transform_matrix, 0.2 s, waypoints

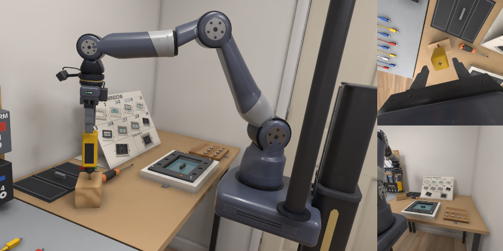R 534 290 245, 0 0 -100, 61 -79 0, 62. Base. Camera -28 899 481, 37 -90 -25, -91 -40 11
matrix: 0.794 0.608 0.001 0.534 0.608 -0.794 -0.001 0.290 0.000 0.001 -1.000 0.245; gripper: 0.062
base: 0.000 0.000 0.000

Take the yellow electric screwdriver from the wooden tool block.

matrix: 0.793 0.610 0.000 0.535 0.610 -0.793 0.001 0.290 0.001 -0.001 -1.000 0.218
